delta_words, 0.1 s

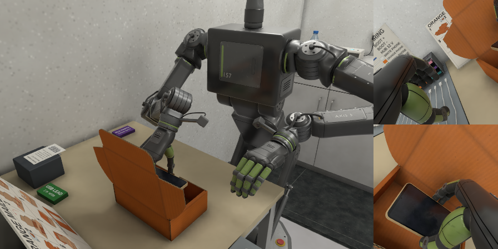R -86 497 669, 0 100 -1, -64 -1 -77, 69, tips 15 4 125, 23 88 126, 7 88 125, -10 42 56, -22 42 51. L 130 461 567, -40 85 -35, 64 53 56, 52, tips 15 -14 124, 21 -80 125, 4 -81 125, -12 -81 122, -27 -83 109. Base. Camera 1402, -1 44 90, 100 2 0

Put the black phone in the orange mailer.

R down 8 away 1 tipaway 0 close 15t501517499i499491500m500493499r500500501l501499501 L right 0 tipaway 0t500500500i500501500m500500500r500500500l500500500
